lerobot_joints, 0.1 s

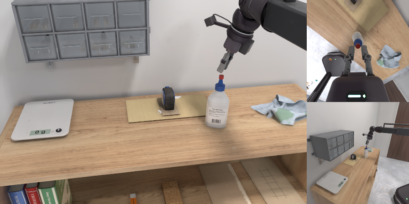R joints 42 147 149 12 -77 -44, 688 -518 1007, 31 0 -95, 1 -100 0, 17. Torso joints 693. Camera 388 218 1354, 51 -69 -52, -80 -60 -1
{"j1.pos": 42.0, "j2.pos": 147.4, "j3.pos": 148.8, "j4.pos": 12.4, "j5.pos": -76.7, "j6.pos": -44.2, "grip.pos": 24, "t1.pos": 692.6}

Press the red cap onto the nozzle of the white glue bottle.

{"j1.pos": 39.9, "j2.pos": 163.2, "j3.pos": 164.6, "j4.pos": 3.5, "j5.pos": -85.9, "j6.pos": -40.9, "grip.pos": 0, "t1.pos": 692.6}
